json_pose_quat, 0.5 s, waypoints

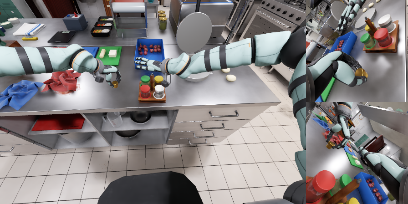R 591 -29 990, 30 32 -90, 62 65 44, 23, tips 47 87 63, 22 118 85, 4 128 86. L 577 130 962, 0 0 -100, -77 64 0, 22, tips 13 -19 104, 18 -54 106, 3 -55 105. Base. Head -6 46. Camera 136 -8 1367, 60 -7 -80, -10 -100 1
{"right": {"position": [0.591, -0.029, 0.990], "rotation": [0.084, 0.364, 0.904, 0.208], "gripper": 0.023, "thumb": [0.047, 0.087, 0.063], "index": [0.022, 0.118, 0.085], "middle": [0.004, 0.128, 0.086]}, "left": {"position": [0.577, 0.130, 0.962], "rotation": [0.000, -0.422, 0.906, -0.002], "gripper": 0.022, "thumb": [0.013, -0.019, 0.104], "index": [0.018, -0.054, 0.106], "middle": [0.003, -0.055, 0.105]}, "base": [0.000, 0.000, 0.000], "head": [-0.098, 0.798]}

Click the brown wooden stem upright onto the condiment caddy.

{"right": {"position": [0.594, -0.028, 0.964], "rotation": [0.093, 0.369, 0.898, 0.223], "index": [0.022, 0.120, 0.082]}, "left": {"position": [0.577, 0.131, 0.962], "rotation": [0.000, -0.425, 0.905, -0.002], "gripper": 0.006, "thumb": [0.013, -0.031, 0.101], "index": [0.018, -0.048, 0.104], "middle": [0.004, -0.049, 0.103]}, "head": [-0.095, 0.798]}
